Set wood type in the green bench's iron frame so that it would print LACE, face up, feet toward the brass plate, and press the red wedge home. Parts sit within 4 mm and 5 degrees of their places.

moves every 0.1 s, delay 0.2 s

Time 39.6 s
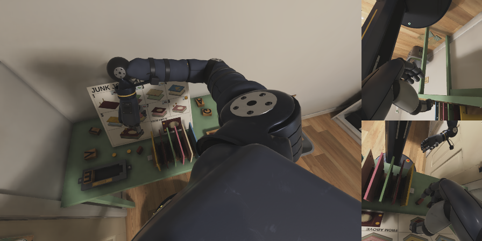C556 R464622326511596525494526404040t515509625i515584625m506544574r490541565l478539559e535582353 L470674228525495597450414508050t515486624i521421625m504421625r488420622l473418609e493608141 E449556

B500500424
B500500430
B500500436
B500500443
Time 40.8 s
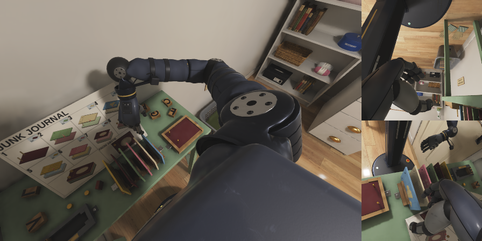C556 R463622326511596525494526404040t515509625i515584625m506544574r490541565l478539559e531582354 L470674228525495597450414508050t515486624i521421625m504421625r488420622l473418609e496608140 E449556

hold
E505500
E525499
E555498
E590497
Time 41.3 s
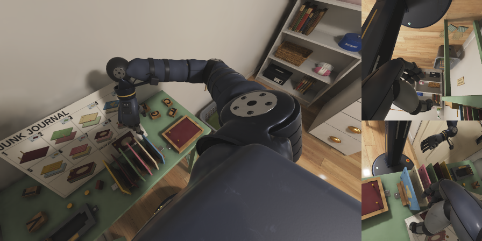C556 R464622326511596525493526404040t515509625i515584625m506544574r490541565l478539559e532582354 L470674228526495596451414509050t515486624i521421625m504421625r488420622l473418609e495608140 E450556

E618496
E635495
E638495
E626495
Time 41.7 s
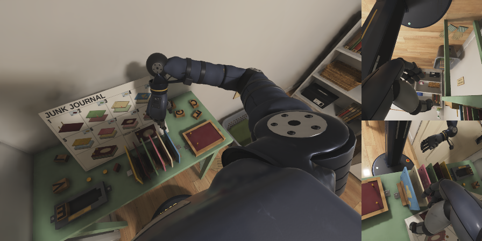C555 R502622333520596519458526413040t515509625i515584625m506544574r490541565l478539559e576582333 L471674240560495580457414526050t515486624i521421625m504421625r488420622l473418609e462608149 E471555

E600496
E564498
hold
hold
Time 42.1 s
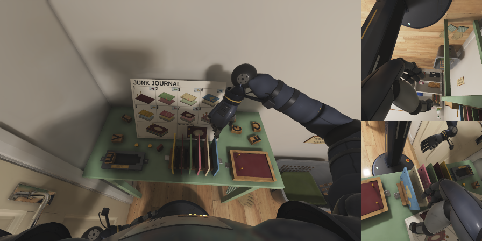C554 R553622319527596507420526445040t515509625i515584625m506544574r490541565l478539559e617583283 L480674254592495540476414544050t515486624i521421625m504421625r488420622l473418609e427608179 E501554

hold
hold
hold
hold
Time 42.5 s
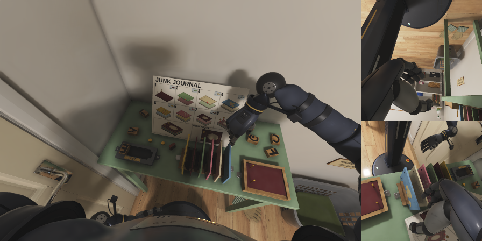C554 R560622315527596505417526451040t515509625i515584625m506544574r490541565l478539559e620583274 L482674255594495533479414546050t515486624i521421625m504421625r488420622l473418609e423608184 E505554

R510492496503503501500
R522485492506507502500
R532485493509513504500
R537490499510518507500
R543501508511521510500
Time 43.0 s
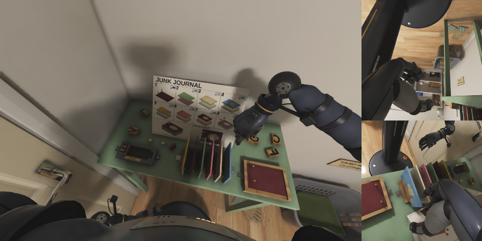C554 R567618313525596510411527462040t515509625i515584625m506544574r490541565l478539559e628578265 L482674255594495533479414546050t515486624i521421625m504421625r488420622l473418609e424608184 E505554

R549512516512522511500
R554520520512520509500
R556525522511517507500
R555529522511514506500
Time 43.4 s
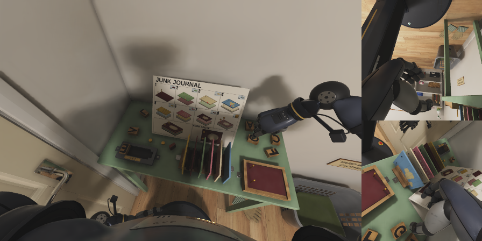C554 R587621319516597520402517495040t515509625i515584625m506544574r490541565l478539559e637570244 L482674255594495533479414546050t515486624i521421625m504421625r488420622l473418609e423608185 E505554

R552532521511512506500
R548534519510510505500
R542536517508509504500
R532536513506507503500
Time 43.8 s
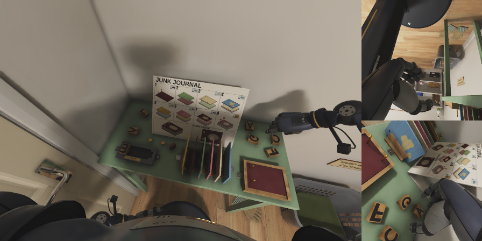C554 R610634328512594532402507516040t515509625i515584625m506544574r490541565l478539559e639569237 L482674255594495533479414546050t515486624i521421625m504421625r488420622l473418609e423608185 E505554

R524534511505505502500e495516506
R517530508504503502500
R511524505503502501500
R505515502
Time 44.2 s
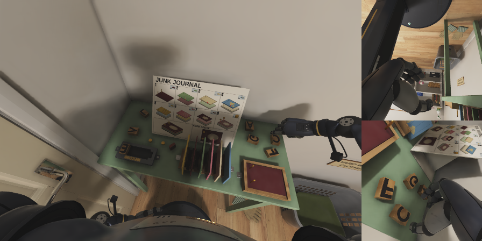C554 R621649333511592538403501524040t515509625i515584625m506544574r490541565l478539559e636576239 L482674255594495533479414546050t515486624i521421625m504421625r488420622l473418609e423608184 E505554

R501505501
R499500501500500500500
hold
R499501500t500503500i500496500
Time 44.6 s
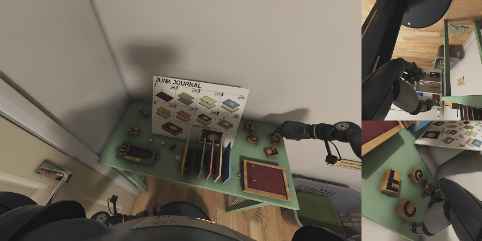C554 R623652334511592539403501525040t515509625i515584625m506544574r490541565l478539559e635579240 L482674255594495533479414546050t515486624i521421625m504421625r488420622l473418609e423608185 E505554

R501507501i500495500
R502513502t500503500i500495500
R502515502501500501500t500503500i500496500
R501514501t500503500i500497500
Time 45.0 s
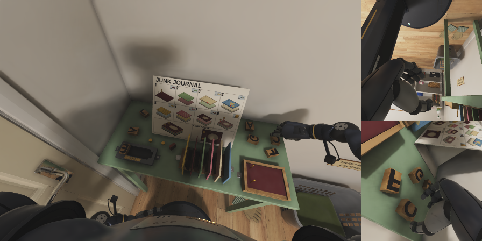C554 R623655335511592539403501525035t515512625i515579625m506544574r490541565l478539559e635581241 L482674255594495533479414546050t515486624i521421625m504421625r488420622l473418609e423608185 E505554

R500512500500501500500t500503500
R499509500t500499500
R500506500t500504499i500494499m500500499
Rt501503500i500499500m500499500
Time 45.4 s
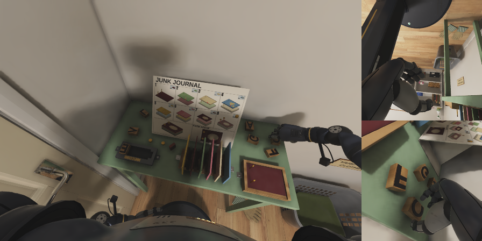C554 R623660335510591539403500526031t515514625i515577625m506544574r490541565l478539559e633584242 L482674255594495533479414546050t515486624i521421625m504421625r488420622l473418609e423608185 E505554

Rt500505499i500496499m500500499
Rt500501500i500503500m500500501
hold
hold
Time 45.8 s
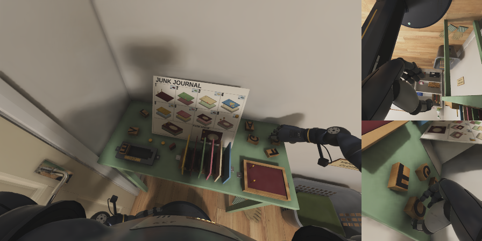C554 R623661335510591539403500526025t515519624i515573625m506543574r490541565l478539559e633584242 L482674255594495533479414546050t515486624i521421625m504421625r488420622l473418609e423608185 E505554

Rt500504500i500496500
Rt500505500i500496500
Ri500496500
Rt500504500i500496500
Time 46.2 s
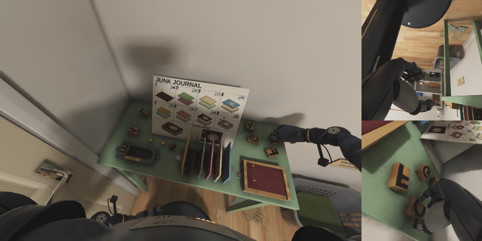C554 R623661335510591539403500526023t515521624i515573625m506543575r490541565l478539559e633584242 L482674255594495533479414546050t515486624i521421625m504421625r488420622l473418609e423608185 E505554

Rt500504500
Rt500499500i500501500
Rt500505499i500495499m500500499
Rt501512497i501488497m500500497r500500497l501500498
Rt502517496i502484496
Rt501516496m500500497r500500497l501501497
R499495500t501516496i502484496m500500497r500500497l501501497
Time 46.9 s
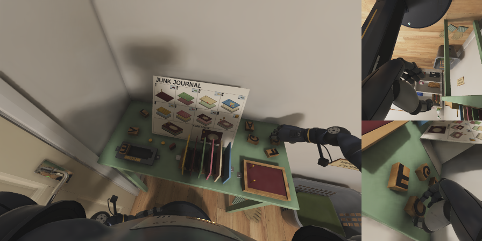C554 R623661335510591539403500526018t515524624i515570625m506544573r490541564l479539558e633584242 L482674255594495533479414546050t515486624i521421625m504421625r488420622l473418609e423608184 E505554

R498488500500499500500m500500497
R495479499500498499500m500500497r500500497l500500498
R490471497499497498500m500500497r500501497l500500498
R480466495498496496500
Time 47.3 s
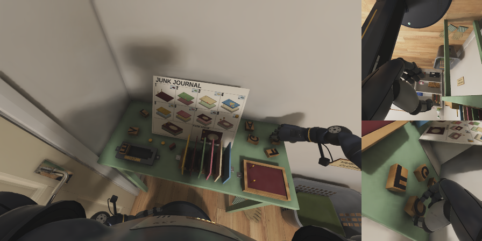C554 R623658335510591539403500525017t515525624i515570625m506544569r490541561l479540555e634582241 L482674255594495533479414546050t515486624i521421625m504421625r488420622l473418609e423608184 E505554

R468464493498494494500m500500497r500501497l500501498
R456465492497492493500
R448467491497490493500m500500497r500501498l500501498
R443471490496490493500
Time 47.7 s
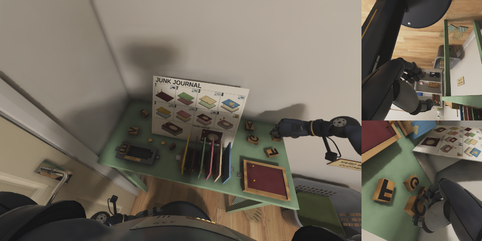C554 R612643333514591538402508518017t515524624i515570625m506544566r490542557l479540553e637573239 L482674255594495533479414546050t515486624i521421625m504421625r488420622l473418609e423608185 E505554

R441474490497492493500e498501514
R440477491497494494500m500501499r499501499l500501499e496506519
R439479492498496496500
R437481493499498497500
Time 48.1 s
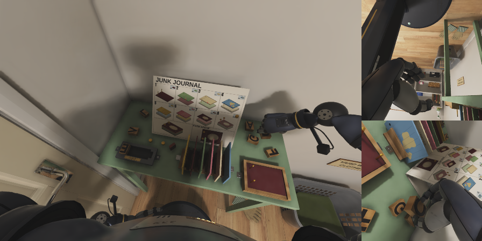C554 R588631328519591536402519504017t515524624i515570625m506544563r490542556l478541551e637573244 L482674255594495533479414546050t515486624i521421625m504421625r488420622l473418609e423608184 E505554

R437483494
R436484495500501500500
R436486496501502501500
R435488497502504501500
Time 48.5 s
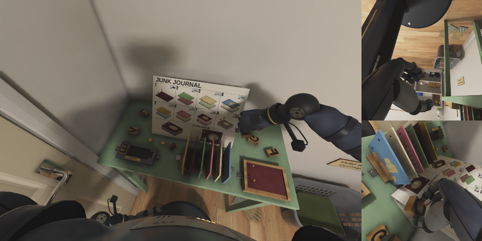C554 R562623325522591535403523501018t515524624i515570625m506545563r489543555l478542551e629582259 L482674255594495533479414546050t515486624i521421625m504421625r488420622l473418609e423608184 E505554

R435489497503505502500
R435490497503505503500
R436493496503505503500
R435497496503506503500
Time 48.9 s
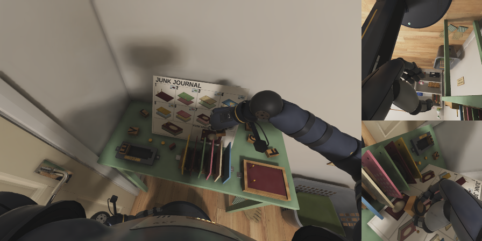C554 R534618324522590537403521508018t515525624i515570625m506545563r489543555l478542551e613591277 L482674255594495533479414546050t515486624i521421625m504421625r488420622l473418609e423608184 E505554

R435501497503506504500
R436505497503505504500
R437511495502504504500
R438516495502503505500
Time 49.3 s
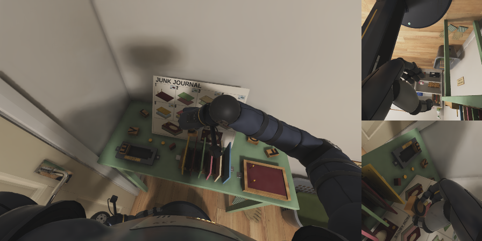C554 R506617323521590539403516517018t515525624i515570625m506545563r489543555l478542551e589599290 L482674255594495533479414546050t515486624i521421625m504421625r488420622l473418609e423608184 E505554

R440522495502502505500
R443527495501501505500
R445532495500500505500
R450534495500500505500
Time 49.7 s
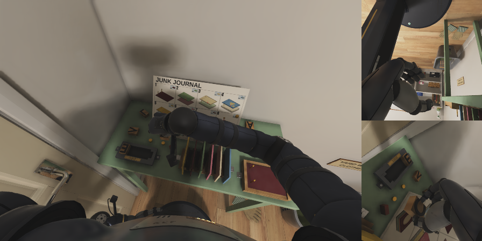C554 R480625321518590540403510522018t515525624i515570625m506545563r489543555l478542551e567605292 L482674255594495533479414546050t515486624i521421625m504421625r488420622l473418609e423608184 E505554

R456535495500500505500e471506495
R464534496e480495504
R472533497500499503500e484492506
R479530498500499503500e488499500
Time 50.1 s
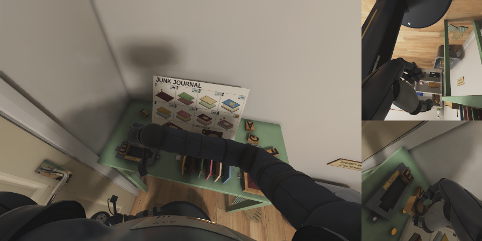C554 R459639319513591540403504522018t515525624i515570625m506545563r489543555l478542551e554607291 L482674255594495533479414546050t515486624i521421625m504421625r488420622l473418609e424608185 E505554

R485527499
R491520499500500502500
hold
R500502500
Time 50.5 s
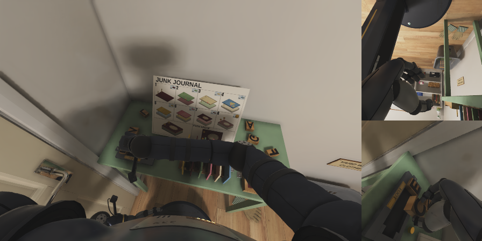C554 R450651318510591540402501522018t515524624i515570625m506545563r489543555l478542551e548608289 L482674255594495533479414546050t515486624i521421625m504421625r488420622l473418609e424608184 E505554

hold
hold
hold
R498505499497500500500
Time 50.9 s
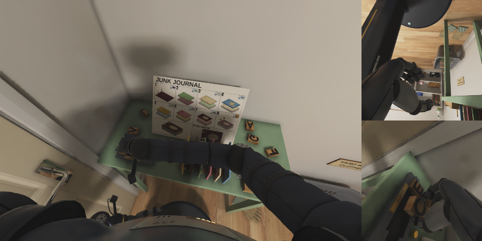C554 R449652318509591540402500522018t515524624i515570625m506545563r489543555l478542551e548609289 L482674255594495533479414546050t515486624i521421625m504421625r488420622l473418609e423608184 E505554

R495510499494500501500
R496510500495500501500
R499508501
R500505501
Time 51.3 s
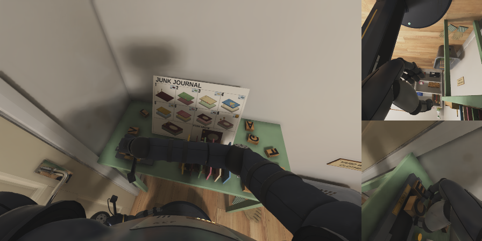C554 R448655318508593535402501522018t515524624i515570625m506545563r489543555l478542551e547609288 L482674255594495533479414546050t515486624i521421625m504421625r488420622l473418609e423608184 E505554

R501503501
R501501502
R501501502502500500500
R500502500504500499500
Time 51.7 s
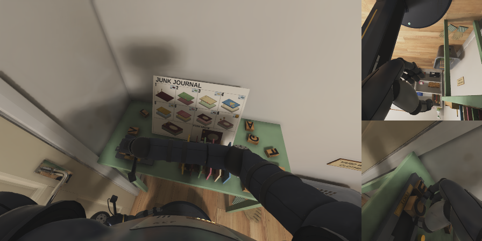C554 R448657318508594534402501522018t515524624i515570625m506545563r489543555l478542551e547609288 L482674255594495533479414546050t515486624i521421625m504421625r488420622l473418609e423608184 E505554

R500504498505500499500
R500505498504500499500
R500505498
R499504499
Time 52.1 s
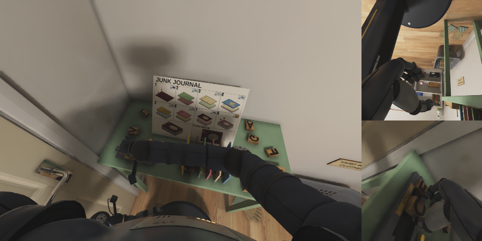C554 R448658318509591540402501522018t515524624i515570625m506545563r489543555l478542551e547610287 L482674255594495533479414546050t515486624i521421625m504421625r488420622l473418609e423608184 E505554

R500503499
hold
R500501500
hold
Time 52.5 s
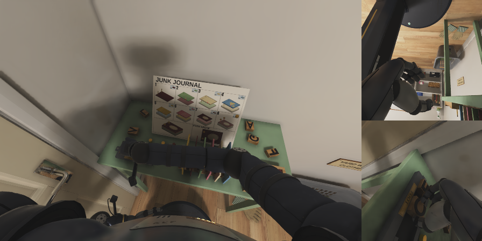C554 R448659318510591540402501522018t515525624i515570625m506545563r489543555l478542551e547611286 L482674255594495533479414546050t515486624i521421625m504421625r488420622l473418609e423608184 E505554

R500500500
Rt501512498i502488498
R500501500t500504499i500496499
Rt500499500i500501500
Rt500498500i500502500
Rt500497500i500503500
R500499500t500496500i500504500
R500498500500499502500
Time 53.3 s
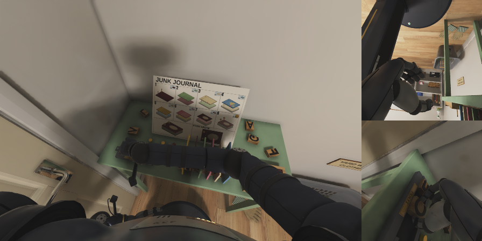C554 R448660318510591540402501522022t515522624i515572625m506545563r489543555l478542551e547611286 L482674255594495533479414546050t515486624i521421625m504421625r488420622l473418609e423608184 E505554

R500497500502499509500t500496500m500499505r500498504l501498504
R500497500503500516500i500501500m500498507r500499503l500499503
R500497500504500519500i500501500m500498508r500498507l501498506
R499497500504500518500m500500506r500499504l500499503
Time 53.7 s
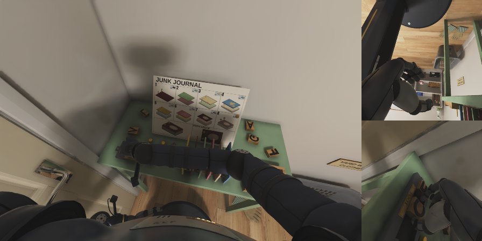C554 R448659318498591542403488521027t515518624i515576625m506543567r490542558l478540553e552614284 L482674255594495533479414546050t515486624i521421625m504421625r488420622l473418609e424608184 E505554

R493499501502500512500m500501504l500500502
R487500502r500500502l500500502
R486500503l501499502
R489500502r500500502l501499502
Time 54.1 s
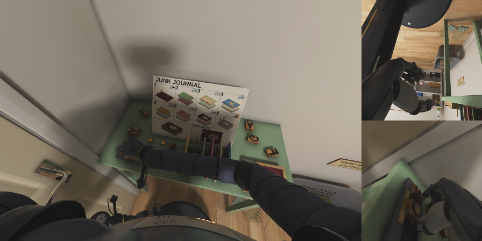C554 R444658319482588545407471521028t514517624i515576625m506543573r490541562l478540557e554618279 L482674255594495533479414546050t515486624i521421625m504421625r488420622l473418609e423608185 E505554

R494500502r500500502
R497500501
hold
hold
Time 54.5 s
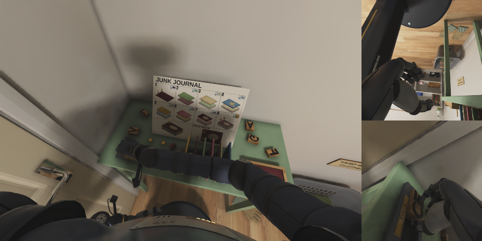C554 R441658320483588545407471521029t515516624i515576625m506544573r490540565l479539559e551617279 L482674255594495533479414546050t515486624i521421625m504421625r488420622l473418609e423608184 E505554

hold
R501492500t501491500i500509500m500500501l500500501e502496506
R504483501499501500500t501487500i500511500r500500501
R511475503495501500500t501489500
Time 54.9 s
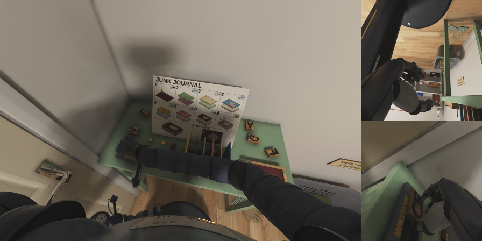C554 R441657320483588545407471521031t515515624i515578625m506544573r490541565l478539559e551617280 L482674255594495533479414546050t515486624i521421625m504421625r488420622l473418609e424608184 E505554

R520472506491501500500t500496500
R531470510487501500500
R542471513483502500500
R550473514480502500500
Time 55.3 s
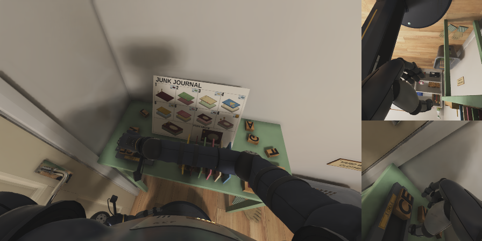C554 R449646321483592535407474525046t515505624i515587625m506544574r490540566l478539560e559611287 L482674255594495533479414546050t515486624i521421625m504421625r488420622l473418609e424608184 E505554

R555476513478502500500e547470517
R558479511477503500500
R560482510477505500500
R560484507477506500500
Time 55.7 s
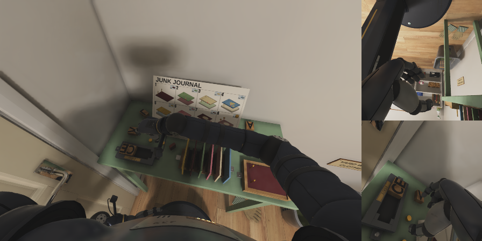C554 R472636326484598506408483536045t515505624i515587625m506544574r490541566l478539560e579600294 L482674255594495533479414546050t515486624i521421625m504421625r488420622l473418609e423608184 E505554

R561484503478508501500
R561486498479511501500
R561487493480513501500
R560488489482515501500
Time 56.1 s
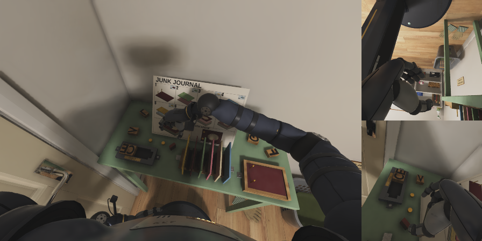C554 R497629326481596478414495550045t515505624i515587625m506544574r490541566l478539560e598594289 L482674255594495533479414546050t515486624i521421625m504421625r488420622l473418609e423608184 E505554

R559490486483517501500e546484467
R559491483483519500500
R559492482484520499500
R559495483486520498500
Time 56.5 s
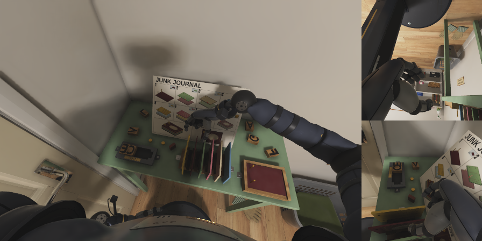C554 R522624319472587460429508569045t515505624i515587625m506544574r490541566l478539560e617587275 L482674255594495533479414546050t515486624i521421625m504421625r488420622l473418609e423608184 E505554

R559497487487521497500
R560501495490522497500
R560505504493521496500
R558510515497521494500
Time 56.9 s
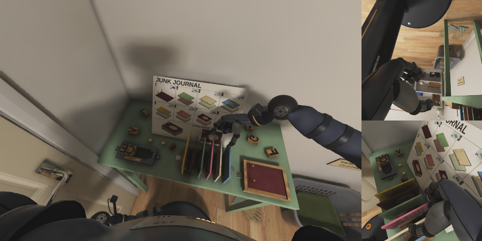C554 R547622314461581456454524585045t515505624i515587625m506544574r490541566l478539560e632578256 L482674255594495533479414546050t515486624i521421625m504421625r488420622l473418609e423609185 E505554

R554514524501520494500
R549517532505518494500
R545520537507517494500
R541523539508516494500
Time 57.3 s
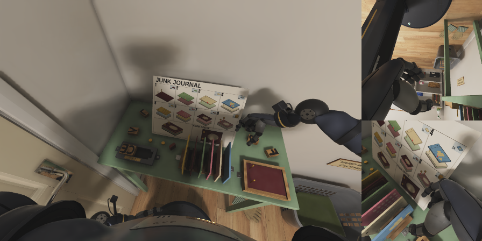C554 R570628324456584469483526595045t515505624i515587625m506544574r490540566l478539560e636572247 L482674255594495533479414546050t515486624i521421625m504421625r488420622l473418609e423608185 E505554

R537525540509515495500e497507506
R532527538510513496500
R527527535510512496500
R522527529508510497500
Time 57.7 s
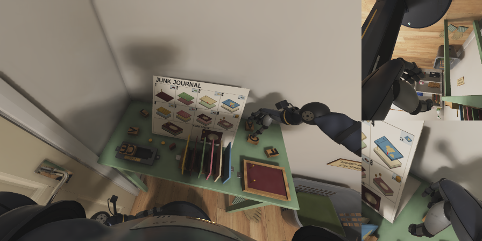C554 R586638341457589489505515599045t515505624i515587625m506544574r490540566l478539560e635575249 L482674255594495533479414546050t515486624i521421625m504421625r488420622l473418609e423608184 E505554

R517526524507508498500
R512524519506505498500
R508521514505504498500
R504512508
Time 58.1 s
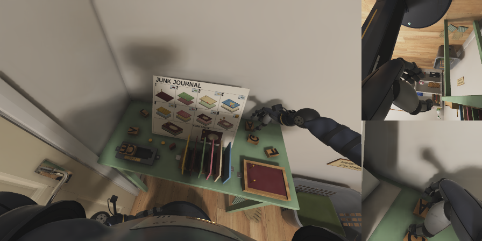C554 R595649352459591503517505598045t515505624i515587625m506544574r490540566l478539560e632582252 L482674255594495533479414546050t515486624i521421625m504421625r488420622l473418609e423608184 E505554

hold
hold
hold
R502506504501501500500t500503500i500496500
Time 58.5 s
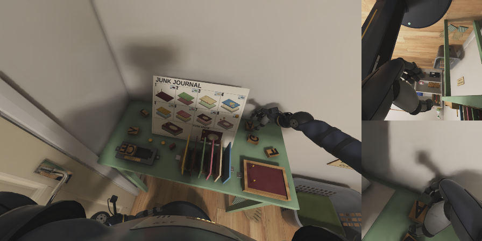C554 R596652354460591506519502598045t515505624i515587625m506544574r490540566l478539560e631584253 L482674255594495533479414546050t515486624i521421625m504421625r488420622l473418609e423608184 E505554

R504511508502502500500t500508500i500491500m500500499r500500499l501500499
R503515506t500503500i500496500m500500501r500499500l501500500
R501514503t500509500i500492500m500500499r500500499l501500499
R500513500t500499500i500503500m500500501r500500501l500500501
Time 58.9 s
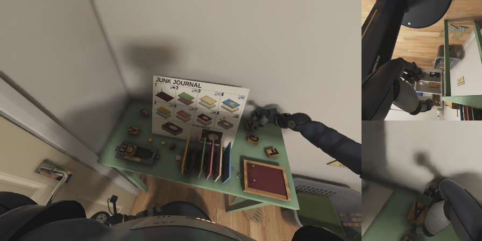C554 R597656356460591508521500598037t515510624i515581625m506544574r490540566l479539559e629586255 L482674255594495533479414546050t515486624i521421625m504421625r488420622l473418609e423608184 E505554

R500510500
R500506500
hold
hold
